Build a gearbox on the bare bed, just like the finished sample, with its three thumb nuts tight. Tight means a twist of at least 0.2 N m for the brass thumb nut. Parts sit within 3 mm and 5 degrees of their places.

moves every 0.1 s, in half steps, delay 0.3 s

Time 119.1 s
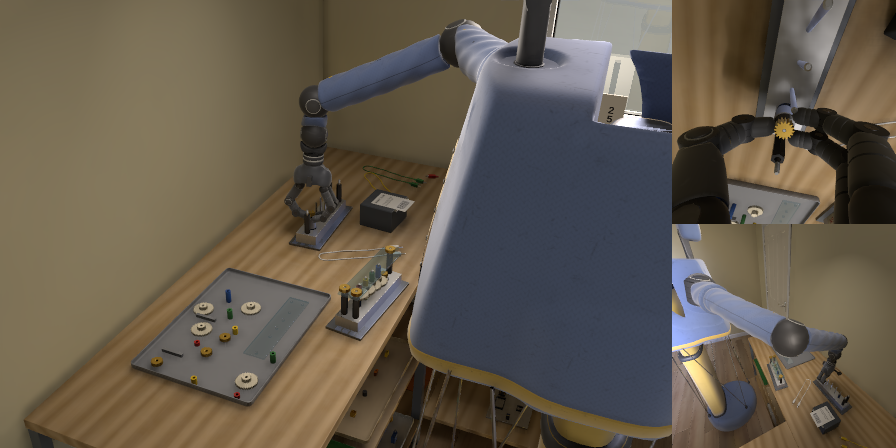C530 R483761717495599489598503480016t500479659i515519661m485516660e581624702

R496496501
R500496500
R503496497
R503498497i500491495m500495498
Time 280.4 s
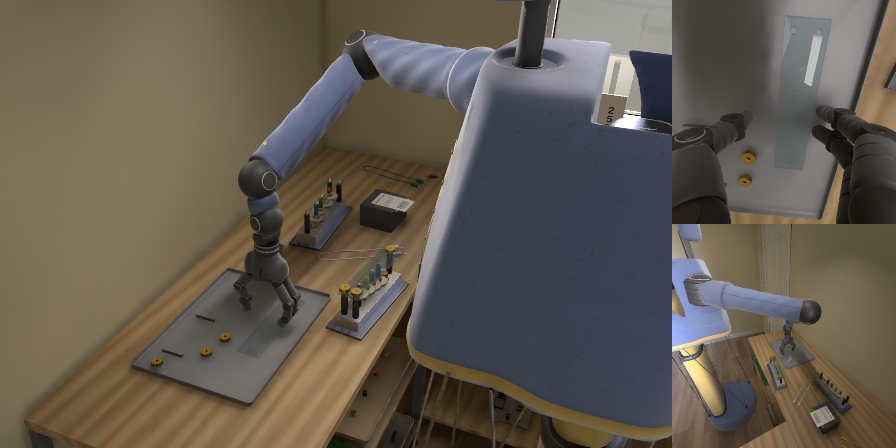C530 R458766611496600502591505460076t500450676i515549677m485548677e519626684

R520508490498500492500t500502497i500500499m500500499
R510514493t500503499i500496496m500496496
R505512494t500499499i500498495m500498496
Rt500500499i500501500m500501500
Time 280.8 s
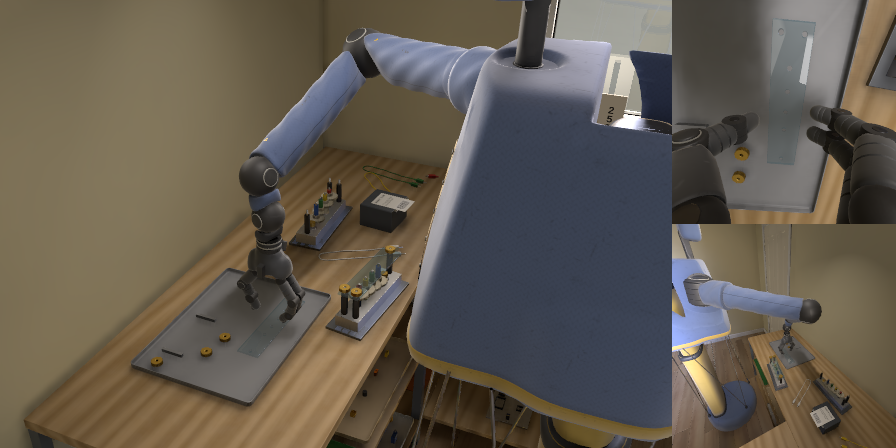C530 R462765610500600500591500459060t500458669i515541670m485540670e519626684

R501500498t500502499i500499500m500499500
Rt500501498i500500499m500500499
Rt500500501i500498499m500499499
Rt500501500i500498499m500498499
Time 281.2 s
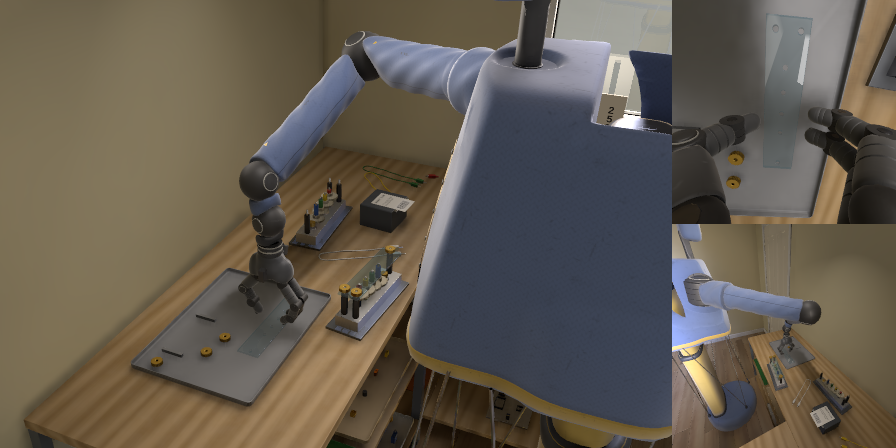C530 R462767610500600500591500459058t500459667i515540668m485539668e518627684

Rt500500498i500500499m500500499
Rt500501499i500500499m500499500
R501500498t500499498i500501499m500501499
R499514498500502500500
R499528498
R500536500500502500500
R500532500500502500500
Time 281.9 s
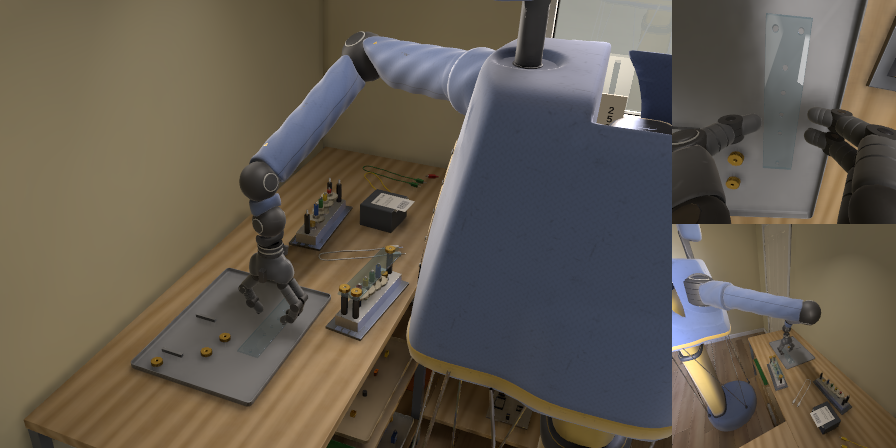C530 R462767610500600500591500459055t500461665i515538666m485538666e518627684

R500524500e499512498
R501516498
R503508497
R503508497
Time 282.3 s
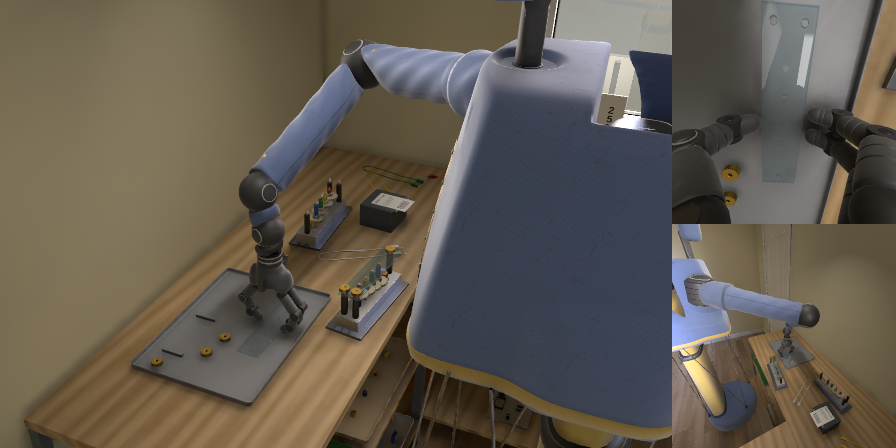C530 R462775610501600500591499458056t500460664i515539666m485539666e517632683

hold
hold
R503512497t500505495i500495494m500495494
R503516497
R503516497i500495496m500495496
